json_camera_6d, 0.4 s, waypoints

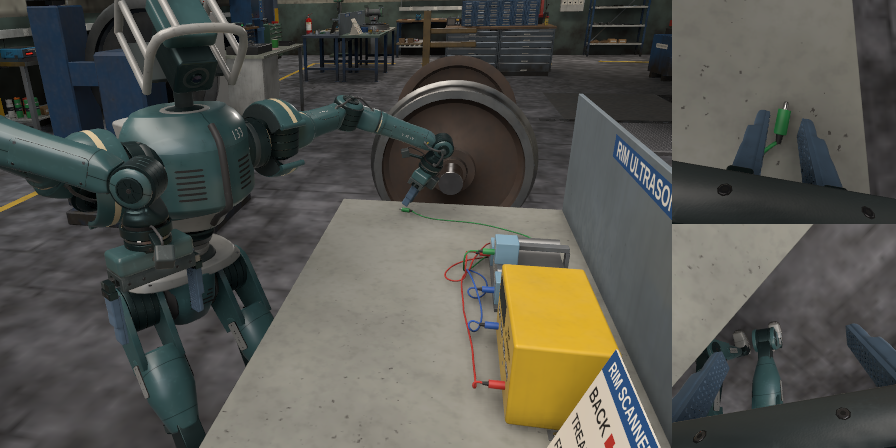R -257 138 815, 2 93 38, -71 28 -65, 110. L 226 -75 1733, -41 74 54, 46 -34 82, 27. Base. Camera 633, -2 -93 -38
{"right": {"position": [-0.257, 0.138, 0.815], "rotation": [0.706, 0.254, -0.662, -0.708, 0.281, -0.648], "gripper": 0.110}, "left": {"position": [0.226, -0.075, 1.733], "rotation": [-0.787, -0.584, 0.201, 0.463, -0.343, 0.817], "gripper": 0.027}, "base": [0.000, 0.000, 0.000]}

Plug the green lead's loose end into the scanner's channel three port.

{"right": {"position": [-0.257, 0.138, 0.815], "rotation": [0.706, 0.254, -0.661, -0.708, 0.281, -0.648], "gripper": 0.110}, "left": {"position": [0.225, -0.051, 1.745], "rotation": [-0.786, -0.582, 0.206, 0.470, -0.349, 0.810], "gripper": 0.027}, "base": [0.000, 0.000, 0.000]}
